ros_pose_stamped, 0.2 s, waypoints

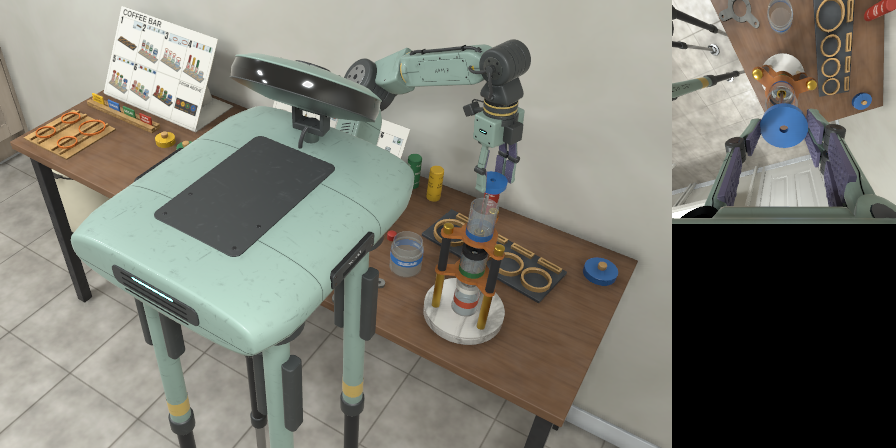R 443 -244 415, -3 -10 -99, 94 -34 1, 55. Base. Camera -654 -571 1253, 63 40 -66, 55 -84 2
pose: {position: {x: 0.4428, y: -0.2440, z: 0.4152}, orientation: {x: 0.818, y: 0.573, z: -0.041, w: 0.033}}
gripper: {position: 0.0553}
base: {forward: 0.0000, left: 0.0000, turn_left: 0.000}

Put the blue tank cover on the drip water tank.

pose: {position: {x: 0.4387, y: -0.2395, z: 0.4062}, orientation: {x: 0.819, y: 0.572, z: -0.043, w: 0.029}}
gripper: {position: 0.0494}
base: {forward: -0.0001, left: 0.0001, turn_left: 0.000}
